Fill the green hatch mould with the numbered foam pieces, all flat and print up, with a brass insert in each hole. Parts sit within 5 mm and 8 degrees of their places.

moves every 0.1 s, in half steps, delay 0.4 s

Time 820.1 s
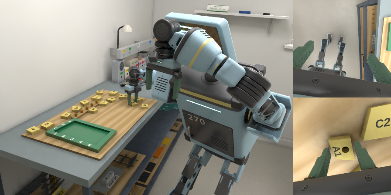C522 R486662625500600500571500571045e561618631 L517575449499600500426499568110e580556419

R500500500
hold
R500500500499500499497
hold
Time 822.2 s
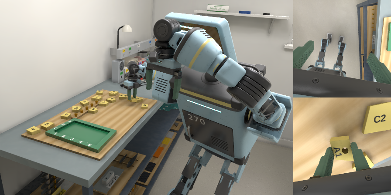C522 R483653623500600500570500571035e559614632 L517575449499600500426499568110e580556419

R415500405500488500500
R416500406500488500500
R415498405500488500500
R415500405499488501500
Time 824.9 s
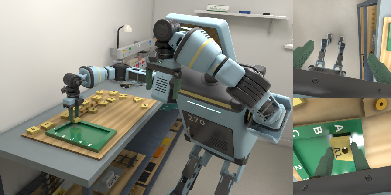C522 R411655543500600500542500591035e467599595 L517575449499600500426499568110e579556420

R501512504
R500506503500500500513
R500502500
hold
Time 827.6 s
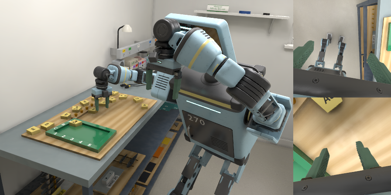C522 R443652574500600500576500565055e498613624 L517575449499600500426499568110e579556420

R608500576501538499500e650502504
R609500573500538500500e646510485
R607502572499536499500
R606506568500534497500
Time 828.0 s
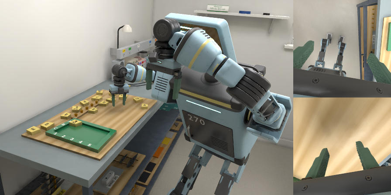C522 R468652593499600500593500538055e527615634 L517575449499600500426499568110e579556420

R592512556501530499500
R572516544501524499500
R543516528500516500500
R522514515500508500500
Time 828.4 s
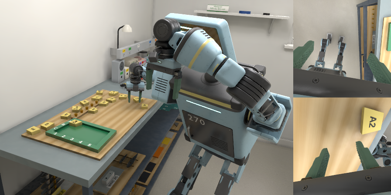C522 R492652609499600499599501511055e559617631 L517575449499600500426499568110e579556420

R508508506
hold
hold
R500512500500500500497
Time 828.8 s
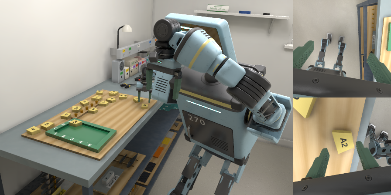C522 R505655617499600500600501495055e579618623 L517575449499600500426499568110e579556420

R500522500
R500524500500502500497
R500522500
R500518500500500500497
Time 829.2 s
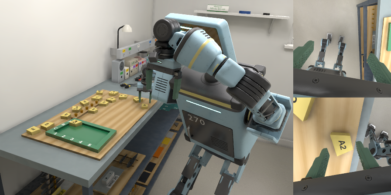C522 R506656617500600500600500495055e580619622 L517575449499600500426499568110e579556420

R500512500
R500506500500500500497
hold
R500500500500500500497
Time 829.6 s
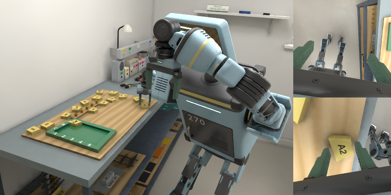C522 R506661617500600500600500494046e581621621 L517575449499600500426499568110e579556420

hold
R500500500500500500497
hold
hold
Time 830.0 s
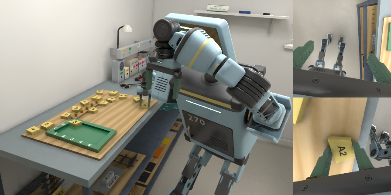C522 R506662617500600500600500494041e581622620 L517575449499600500426499568110e579556420

hold
hold
hold
hold
R500500500500500500497
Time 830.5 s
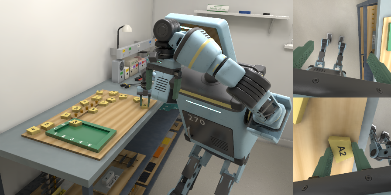C522 R506662617500600500600500494038e581622620 L517575449499600500426499568110e579556420

R500500500500500500496
R500500500500500500509
R500502500500500500497
hold
R500498500
R500490500
R500478500
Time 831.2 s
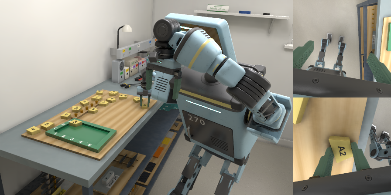C522 R506662617500600500600500494037e581622620 L517575449499600500426499568110e579556420

R499466499e491486508
R494460497500498500500e488486511
R478462485500492500500
R458466474500486500500
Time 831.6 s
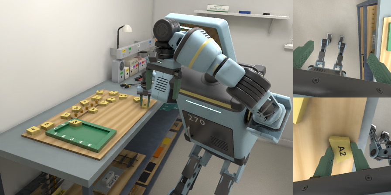C522 R506661617500600500600500494035e581621620 L517575449499600500426499568110e579556420

R432478454500476500500
R410488440500468500500
R397496430500464500500
R393498422500462500500
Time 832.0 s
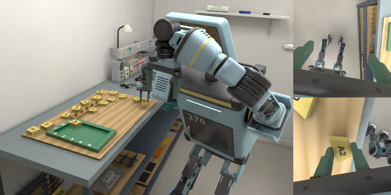C522 R504653616499600500600501497035e578618623 L517575450499600500426499568110e580555419

R394500418500460500500
R396500414500460500500
R397498413500462500500
R399498411499462501500
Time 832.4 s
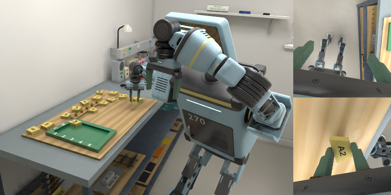C522 R486650604500600500598500519035e554614633 L517575449499600500426499568110e580556419

R402500406499460501500
R406500404500460503500
R409498402500460503500
R410498400499462501500
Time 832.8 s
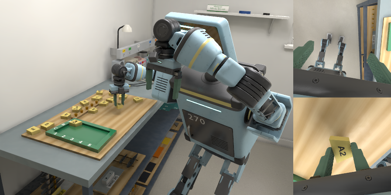C522 R463650586501600500589499546035e521611633 L517575449499600500426499568110e580556419

R416502398500462500500
R422504400501462501500
R436508412500468503500
R451512431499476501500
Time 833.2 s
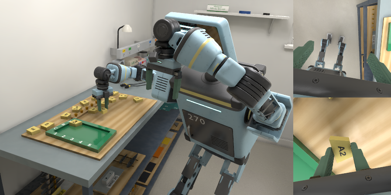C522 R443650565500600500571500571035e492606622 L517575449499600500426499568110e580556419

R470514457499484501500
R485512478499492501500
hold
hold
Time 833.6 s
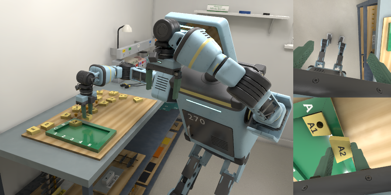C522 R426651544500600501549499587035e473600604 L517575449499600500426499568110e580556419

hold
R500500500
R500502500
R499508501
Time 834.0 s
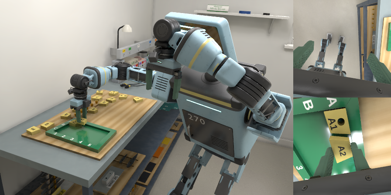C522 R422654538500600500543500590035e468599598 L517575449499600500426499568110e580556419

R499516501500498500500
R500520500
R500522500
R500522503
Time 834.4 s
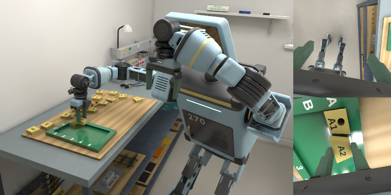C522 R422654538500600500543500590035e468599598 L517575449499600500426499568110e580556419

R500520506
R498512504
R499506501500500500513
hold
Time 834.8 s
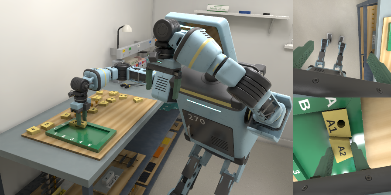C522 R422658538500600500542500591035e468599598 L517575449499600500426499568110e580556419

hold
hold
hold
hold
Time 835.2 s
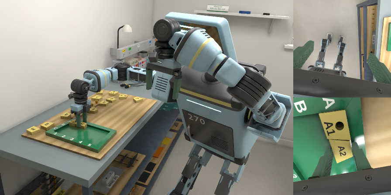C522 R422661539500600500542500591046e469599599 L517575449499600500426499568110e580556419

R500488500
R501478501500502500500
R501470507500506500500
R501468513500510500507
R504472530500526500500
R504478551500544500500
